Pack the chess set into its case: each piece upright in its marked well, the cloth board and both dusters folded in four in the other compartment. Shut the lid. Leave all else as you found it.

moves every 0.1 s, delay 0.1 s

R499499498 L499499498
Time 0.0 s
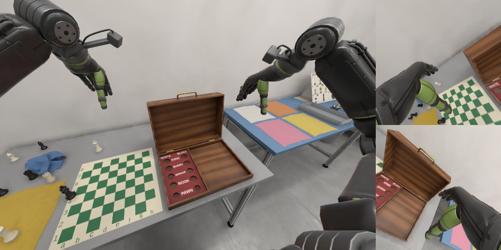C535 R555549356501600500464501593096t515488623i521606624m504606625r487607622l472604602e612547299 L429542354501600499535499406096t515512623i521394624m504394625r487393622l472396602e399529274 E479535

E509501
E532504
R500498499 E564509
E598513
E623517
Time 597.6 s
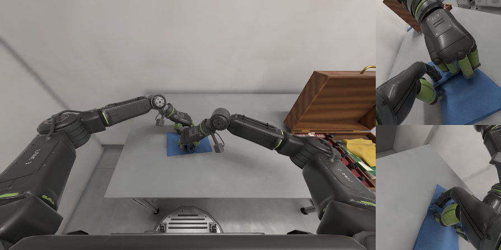C549 R500627328496600508400497494012t515536623i523562625m506563626r491540564l479539558e593585297 L495628350505600493400505493019t517467622i523432624m506433623r491460562l479461556e412570308 E500549

L502501499t499499501l501499498
L502501499t499502501i501502500m500501501r499500497l500500498
Lt499502501l500500498
L502502499t499504501i500500501m500499501r500500501l500500501
L502502499500500499500t498506502i500499501m500498501r500500504l500500504
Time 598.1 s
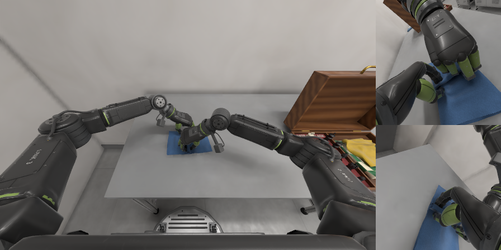C549 R500627328496600508400497494012t515536623i523562625m506563626r491540564l479539558e593585297 L496628350506600493400505493018t517467622i523434625m506435624r490460559l479461554e412570308 E500549

L502502499t498506502i500498501m500497501l500501503
Lt498504502i501500500m500499501r500500503l500500502
L501503500t498504501i500501500r500500502l500500502
L501504500t499501501m500501500r500499503l500500503
L501504499t499494499i499505499m500504499r500499501l500500501
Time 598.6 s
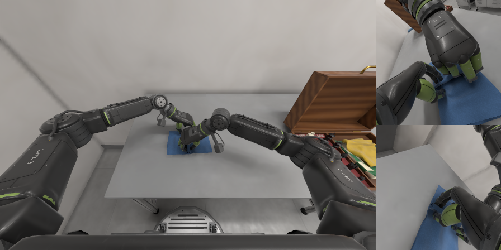C549 R500627328496600508400497494012t515536623i523562625m506563626r491540564l479539558e593585297 L497627350507600493400506493022t516471624i524434626m506434625r490460565l479461559e413570308 E500549

L501504499t500487497i499507498m500506498r500500497l501499498
Lm500506498r500500497
Lt500494498m500503499r500500497l501499497
Lt499500500i500501500m500501500r500500497
Lt498502501m500499501l500500498
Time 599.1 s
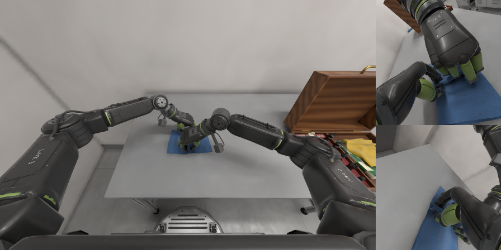C549 R500627328496600508400497494012t515536623i523562625m506563626r491540564l479539558e593585297 L498628350507600493400506493009t517463622i523438624m506439624r490460561l479460556e413570308 E500549

Lt498503501i500500501r500499498l500500498
hold
R500502499 L499502500500501501500
R500501499 L500501500500502503500t499503501r499500501l500500501
Lr499500502l500500502
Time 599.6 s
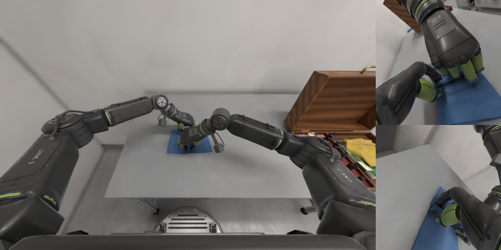C549 R500627328496600508400497494012t515535623i523562625m506563626r491540564l479539558e593585297 L498628350505600492400505495011t517464623i523438625m506438624r490459560l479460554e414570309 E500549

R500501499 Lt499503501i501500500r500500503l500500503
L499501499500500501500m500499501
Lr500500502
Lt499503501l501501501
Rr500500501 Lt499498500i499502500m500501500
Ri501501501m500498500r500500502l500500501 Lt499497499i499503499r500500498l500500498
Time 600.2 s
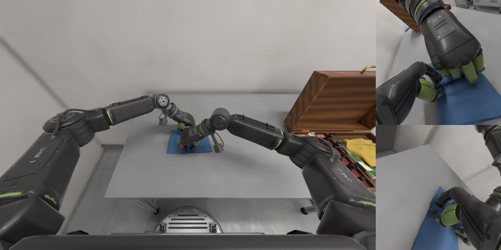C549 R499627328496600508400497494012t515535624i523562625m506563626r491540565l479539559e593585297 L498628350504600492400503495012t516465624i523438625m506438625r490459563l479461557e414569309 E500549

Rt500499501i501497501m500497500 Lt500490497i499506498m500505498r500500497
Ri500501500m500499499 Lt501482494i499510497m500509497l500500498
Rt501509498i499496499m500495498r499500499l500500499 Lt501480492i499511496m499509496r500500497l501499498
Rt502518494i499492497m500491496r500500497l501500497 Lm499508497l501499498
Rt503522491i499489496m499489495r500500497 Lt501483493i498510497m499508497r500499497l501499498
Rt503520491m499490496r500500497l501501497 Lm500508497l500499498
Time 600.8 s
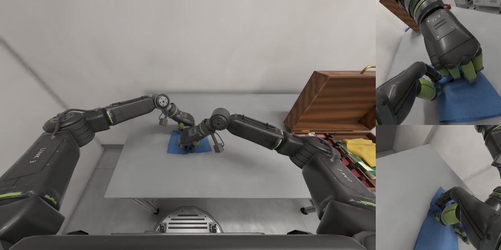C549 R499627328496600508400497494002t515541623i523558624m506557624r490540564l479539557e592585297 L498628350504600492400503495002t517459622i524442624m506442623r490459559l479460554e414569309 E500549

Ri499492497r500500497 Lm500508497r500499498
Rr500500497l500500498 Lt501482492i498511496m500509496l500499499
Rr500500497l500500498 Lt501481492r500499499
Rt503519491i498492497r500500497l500500498 Ll500500499
Rl500501498 Li499512496
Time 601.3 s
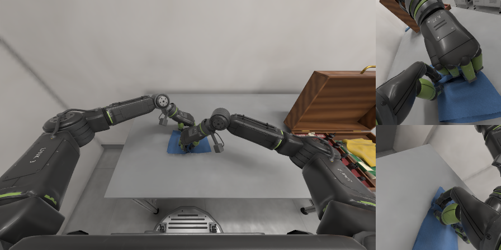C549 R499627328496600508400497494001t515541623i523557624m506557624r490540559l479540554e593585297 L498628350504600492400503495002t517459622i523442625m506443624r490458557l478458551e414569309 E500549

Rr500501498l500501498
Rm500490496 Lm499509496
R500499499l500501499 L500500499m499510496
R500496499r499501499 L500497499e501495502
R500491498i499491497 L499492499
R500487498500501499500r499501499 L499488499500501501500t500480491
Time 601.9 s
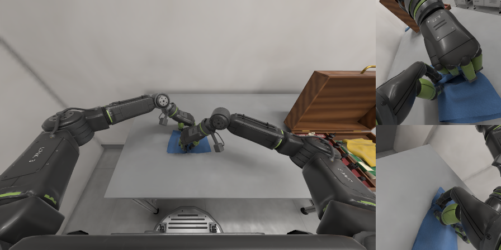C549 R500626327497600508400497494001t515541622i522557624m506557624r490542557l478542551e593584297 L498626350503600492400503495001t518459623i524443625m506444624r490457556l478458551e414567309 E500549

R499485498t503520491r500502499 L500485499
R499485499 L501484500i497512495
R499485499500500499500m499489495 L500485500500500501500
R500485499 L500485499
R499485499500501499500 L500484499
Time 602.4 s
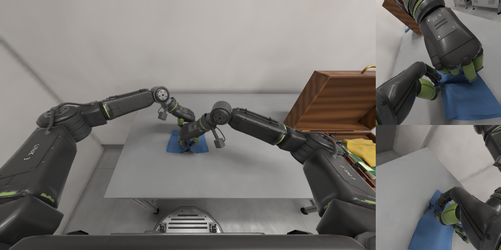C549 R499618327498600508400499495001t515541623i522556624m505557624r490543556l478542551e592581299 L498619350502600492400501496001t517459623i523442625m506444624r490457556l478458551e414564310 E500549

R500486498 L500485499500500501500
R499487498 L500487500
R500490499 L500490500
R500493499500500499500 L500494499
L500497499
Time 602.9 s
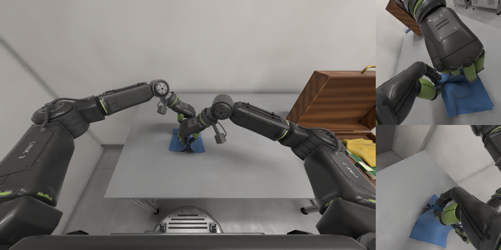C549 R499613327500600508400500496001t515541623i522556624m505557624r490543556l478542551e592578301 L498613350501600492400500496001t517459623i523442625m506444624r490457556l478458551e414561310 E500549

hold
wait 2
R500494499 L500494500
R499489499 L500488500
R499482499500501500500 L500482499500501500500e500489501
R500478498 L500478499
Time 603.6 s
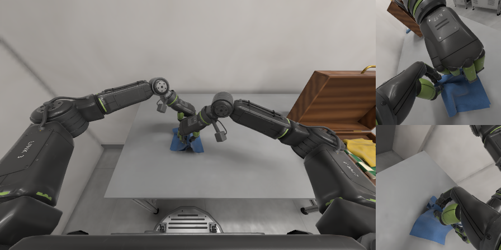C549 R499610327500600508400500496001t515541623i522556624m505557624r490543556l478542551e592576302 L498610350501600492400500496001t517459623i523442625m506444624r490457556l478458551e414558310 E500549

R500476498 L500476499500501500500
R499475499 L500476500
R499476499500501500500 L500476500
R499476499 L500476500500501500500
R500476499500501500500 L500476500
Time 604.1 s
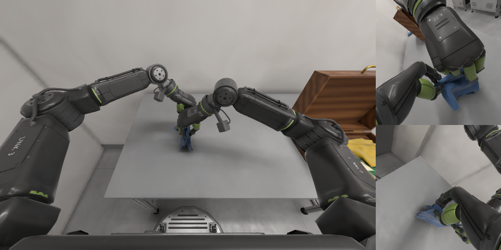C549 R499598327500600508400500497001t515541623i522556624m505557624r490543556l478542551e591570304 L498598350501600492400500498001t517459623i523442625m506444624r490457556l478458551e414552311 E500549

R500475500 L500475501
R499475500e498485505 L500476501e504486502
R499476500500501500500 L500476501
R499476500 L500476501
R499476500 L500476501500501500500
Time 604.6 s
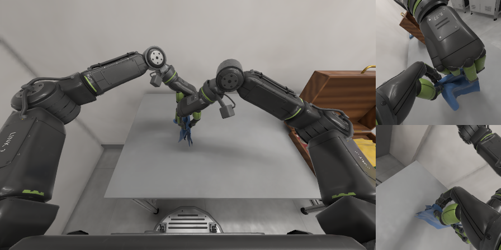C549 R499585328500600508400500499001t515541623i522556624m505557624r490543556l478542551e589563307 L498585351501600492400500499001t517459623i523442625m506444624r490457556l478458551e415546311 E500549

R499476500 L500475502
R500476500500501500500 L500477502
R500480499 L501481501
R499486499 L500485500
R499492499
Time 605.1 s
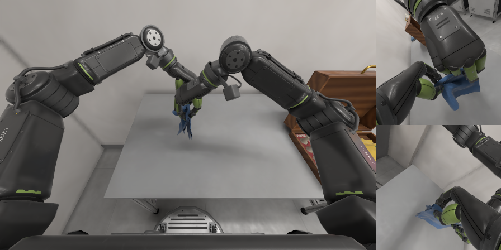C549 R499574329500600508400500500001t515541623i522556624m505557624r490543556l478542551e587557309 L498574352500600492400500500001t517459623i523442625m506444624r490457556l478458551e418541312 E500549

L499497500
hold
hold
hold
hold
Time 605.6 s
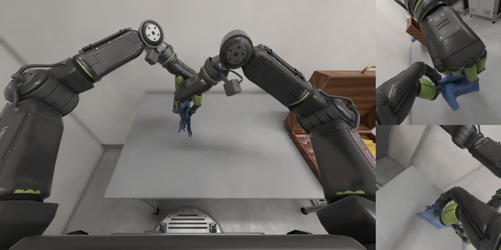C549 R499573329500600508400500500001t515541623i522556624m505557624r490543556l478542551e587557309 L498573352500600492400500500001t517459623i523442625m506444624r490457556l478458551e418541312 E500549

hold
L500500500 B498494500
B495484500
B491472500
B488462500
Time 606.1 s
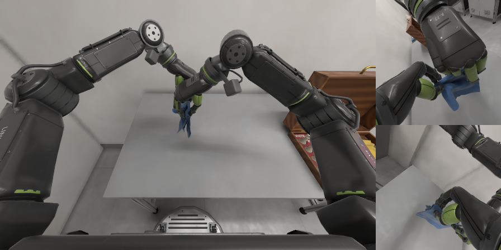C549 R499573329501600508400501500001t515541623i522556624m505557624r490543556l478542551e591557307 L499573352501600491400501500001t517459623i523442625m506444624r490457556l478458551e422541310 E500549

B485453500
B483446500
B481441500
B480439501
B480438501
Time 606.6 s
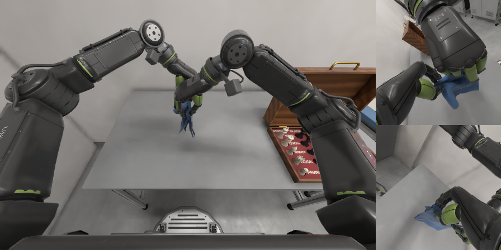C549 R499573329500600508400500500001t515541623i522556624m505557624r490543556l478542551e590557307 L498573352500600492400500500001t517459623i523442625m506444624r490457556l478458551e421541310 E500549

B481440500
B482444500
B484450500
R498500499500500500500 B487458500
B490468500
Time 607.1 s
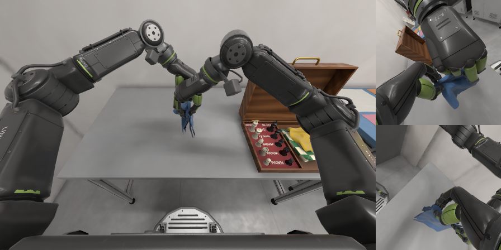C549 R498573329500600508400500500001t515541623i522556624m505557624r490543556l478542551e588557308 L498573352500600492400500500001t517459623i523442625m506444624r490457556l478458551e419541311 E500549

B493479500
B497490500
B499495500
B500493500
B500486500
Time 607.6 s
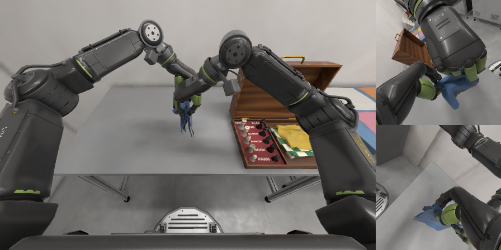C549 R498573329500600508400500500001t515541623i522556624m505557624r490543556l478542551e587557309 L498573352501600492400501500001t517459623i523442625m506444624r490457556l478458551e419541312 E500549

B500478500
B500471500
B500465500
B500459501
B500454501
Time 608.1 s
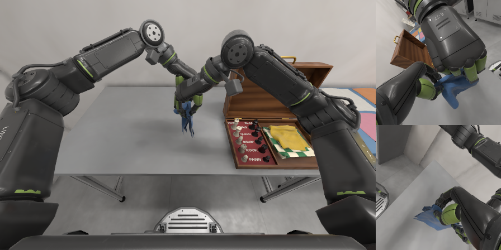C549 R499573329500600508400500500001t515541623i522556624m505557624r490543556l478542551e590557309 L498573352500600492400500500001t517459623i523442625m506444624r490457556l478458551e421541312 E500549

B500450500
B500446500
B500441500
B500438500
B500435500
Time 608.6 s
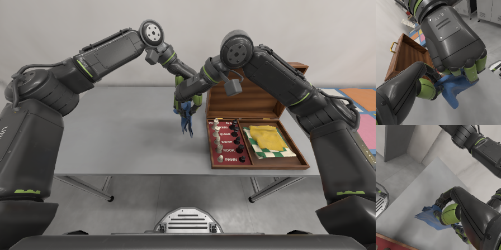C549 R499573329500600508400500500001t515541623i522556624m505557624r490543556l478542551e591557309 L498573352501600492400501500001t517459623i523442625m506444624r490457556l478458551e422541312 E500549

B500433500
B500431501
B500432501
B500432500
B500433500
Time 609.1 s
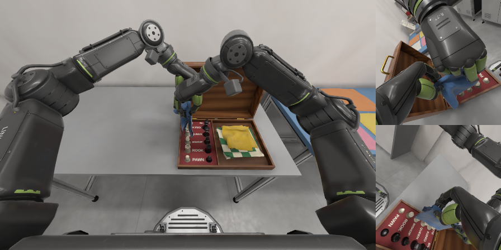C549 R499573329500600508400500500001t515541623i522556624m505557624r490543556l478542551e590557309 L498573352500600492400500500001t517459623i523442625m506444624r490457556l478458551e421541312 E500549

B500433500
B500436500
B500439500
B500442500
B500447500
